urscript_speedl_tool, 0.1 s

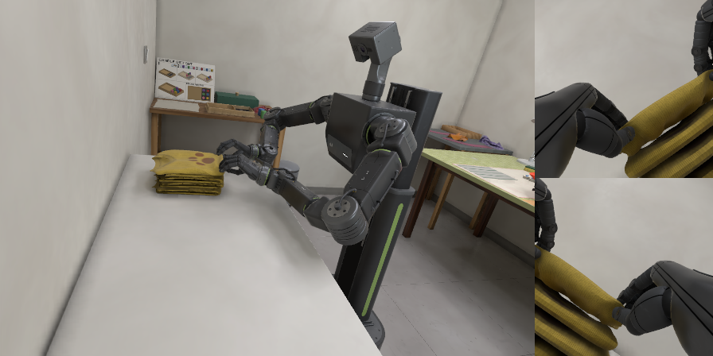R -110 385 1109, -77 45 -45, -42 -89 -18, 0, tips 14 38 102, 17 50 107, 3 48 105, -11 41 102, -23 42 92. L -84 384 981, -89 45 10, 46 89 0, 0, tips 15 -40 101, 13 -52 106, 4 -49 105, -11 -45 102, -23 -46 92. Base. Camera 472, 6 37 93, 99 -15 0

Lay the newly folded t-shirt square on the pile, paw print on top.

speedl(in_tool([0.001, -0.009, -0.002, -0.04, -0.02, -0.01]), a=5) # right
rq_move(255) # right
set_thumb([0.000, 0.000, 0.000]) # right
set_index([0.000, 0.000, 0.000]) # right
set_middle([0.000, 0.000, 0.000]) # right
set_ring([0.000, 0.000, 0.000]) # right
set_little([0.000, 0.000, 0.000]) # right
speedl(in_tool([0.001, 0.009, -0.001, 0.00, 0.00, 0.00]), a=5) # left
rq_move(255) # left
set_thumb([0.000, 0.000, 0.000]) # left
set_index([0.000, 0.000, 0.000]) # left
set_middle([0.000, 0.000, 0.000]) # left
set_ring([0.000, 0.000, 0.000]) # left
set_little([0.000, 0.000, 0.000]) # left
set_base([0.000, 0.000, 0.00])
